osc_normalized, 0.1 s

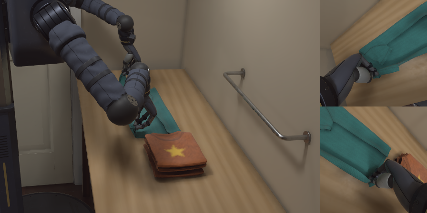R 373 -165 52, -45 9 -89, 87 -16 -46, 0, tips 14 46 124, 21 52 126, 3 51 126, -13 47 121, -28 48 109. L 429 143 128, -46 3 -89, -88 7 46, 0, tips 11 -50 121, 21 -43 123, 2 -53 128, -12 -47 122, -27 -49 109. Camera -159 -1481 864, 38 80 -46, 92 -39 7

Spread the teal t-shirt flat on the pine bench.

[0.014, -0.001, 0.000, -0.003, 0.025, 0.000, 1.00, 0.000, 0.000, 0.000, 0.000, 0.000, 0.000, 0.000, 0.000, 0.000, 0.000, 0.000, 0.000, 0.000, 0.000, 0.000, 0.036, -0.005, -0.007, -0.003, 0.024, -0.014, 1.00, 0.000, 0.000, 0.000, 0.000, 0.000, 0.000, 0.000, 0.000, 0.000, 0.000, 0.000, 0.000, 0.000, 0.000, 0.000]
